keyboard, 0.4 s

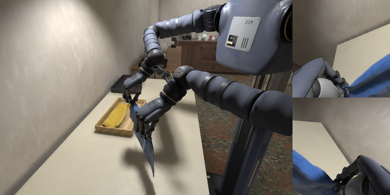R -65 362 690, -5 100 -1, -95 -6 -30, 0, tips 15 41 124, 24 51 126, 4 52 125, -13 47 122, -28 49 110. L -1 363 469, -6 100 -1, 96 6 28, 0, tips 17 -37 125, 22 -50 125, 5 -50 126, -13 -47 122, -28 -49 109. Base. Camera 1409, 0 44 90, 100 1 0

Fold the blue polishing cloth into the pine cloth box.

R> a10 r1 w26 q5 L> d9 r1 w32 q5
